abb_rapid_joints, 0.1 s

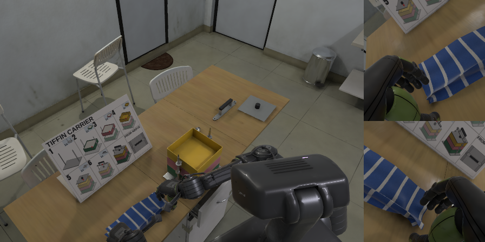R joints 63 18 -88 108 28 -77 75, 433 51 70, -1 5 -100, 95 31 1, 48, tips 15 15 124, 21 78 125, 4 79 125, -13 79 122, -28 81 109. L joints 63 66 -97 137 21 -79 103, 365 240 68, 1 -7 -100, -95 -32 1, 48, tips 15 -15 125, 21 -78 125, 4 -79 125, -13 -79 122, -27 -81 109. Torso joints 399. Base. Camera -76 281 1058, 62 -36 -69, -49 -87 1
T_ROB_R: MoveAbsJ [62.7,18.3,-88.2,107.5,28.1,-76.8,75.5], vmax, fine, tool0;
T_ROB_R: g_MoveTo 48.2;
T_ROB_R: Set_thumb [15.0,15.3,124.4];
T_ROB_R: Set_index [21.3,78.3,125.1];
T_ROB_R: Set_middle [4.0,78.7,125.4];
T_ROB_R: Set_ring [-12.6,78.8,121.7];
T_ROB_R: Set_little [-27.8,81.2,109.4];
T_ROB_L: MoveAbsJ [62.6,66.4,-96.9,137.1,20.7,-78.8,102.9], vmax, fine, tool0;
T_ROB_L: g_MoveTo 48.4;
T_ROB_L: Set_thumb [15.2,-15.1,124.5];
T_ROB_L: Set_index [21.3,-78.1,125.5];
T_ROB_L: Set_middle [4.2,-78.9,125.3];
T_ROB_L: Set_ring [-12.6,-79.2,122.0];
T_ROB_L: Set_little [-27.2,-81.0,109.0];
Set_torso [399.3];
Set_base [0.0,0.0,0.0];

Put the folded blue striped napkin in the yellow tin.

T_ROB_R: MoveAbsJ [63.9,19.8,-86.9,110.2,29.6,-78.6,75.2], vmax, fine, tool0;
T_ROB_R: g_MoveTo 48.4;
T_ROB_R: Set_thumb [14.6,14.7,124.2];
T_ROB_R: Set_index [21.3,78.8,125.1];
T_ROB_R: Set_middle [4.0,78.7,125.5];
T_ROB_R: Set_ring [-12.1,78.6,121.6];
T_ROB_R: Set_little [-27.9,81.3,109.4];
T_ROB_L: MoveAbsJ [63.1,66.9,-97.0,136.7,21.2,-76.2,100.0], vmax, fine, tool0;
T_ROB_L: g_MoveTo 48.2;
T_ROB_L: Set_thumb [15.2,-15.1,123.8];
T_ROB_L: Set_index [21.4,-78.2,125.6];
T_ROB_L: Set_middle [4.2,-79.0,125.5];
T_ROB_L: Set_ring [-12.6,-79.3,121.9];
T_ROB_L: Set_little [-27.1,-81.2,109.0];
